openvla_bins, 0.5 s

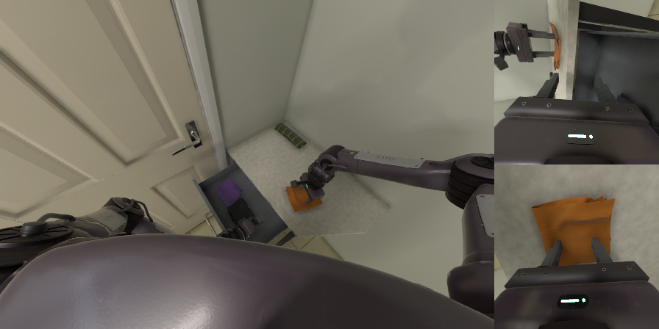R 267 139 760, 0 53 85, -26 -82 52, 57. L 72 236 718, 76 -28 59, -28 68 68, 69. Base. Head 9 57. Camera 1530, 0 -54 -84

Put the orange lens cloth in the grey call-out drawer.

101 130 126 127 106 92 133 128 128 128 128 128 128 159 128 128 128 128 128
